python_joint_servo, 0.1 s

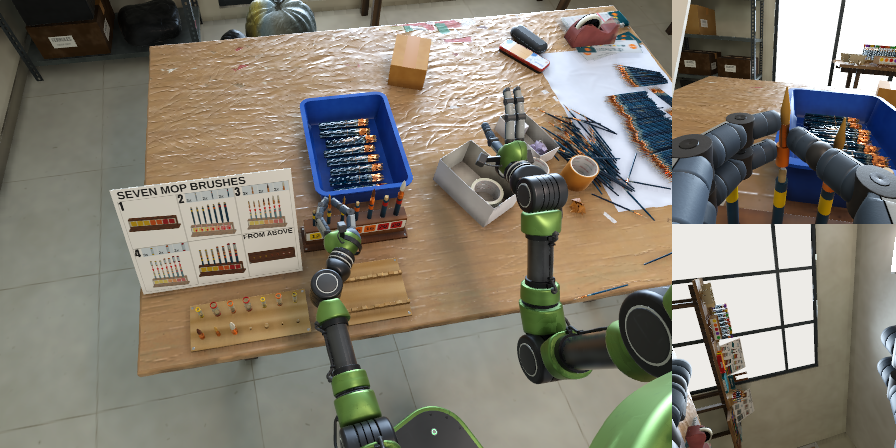R joints 25 5 131 0 -70 0, 598 -462 1159, 88 -41 26, -23 11 97, 126, tips 0 -75 146, 12 74 147, -12 74 147. L joints -21 16 75 87 -39 2, 721 -90 936, 94 -33 -1, -33 -94 -3, 3, tips 0 10 146, 12 -10 146, -12 -11 147. Torso joints 583. Base. Camera 195 296 1912, 41 -32 -85, -57 -82 3
right.servo_j([0.437, 0.079, 2.285, 0.003, -1.227, -0.002])
right.gripper.move(0.126)
right.move_thumb(0.000, -0.075, 0.146)
right.move_index(0.012, 0.074, 0.147)
right.move_middle(-0.012, 0.074, 0.147)
left.servo_j([-0.358, 0.279, 1.305, 1.518, -0.678, 0.036])
left.gripper.move(0.003)
left.move_thumb(0.000, 0.010, 0.146)
left.move_index(0.012, -0.010, 0.146)
left.move_middle(-0.012, -0.011, 0.147)
torso.move(0.583)
base.move(0.000, 0.000, 0.000)

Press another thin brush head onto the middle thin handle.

right.servo_j([0.437, 0.079, 2.284, 0.002, -1.226, -0.002])
left.servo_j([-0.362, 0.284, 1.285, 1.511, -0.674, 0.023])
left.gripper.move(0.000)
left.move_thumb(0.000, 0.003, 0.143)
left.move_index(0.012, -0.005, 0.145)
left.move_middle(-0.012, -0.003, 0.144)
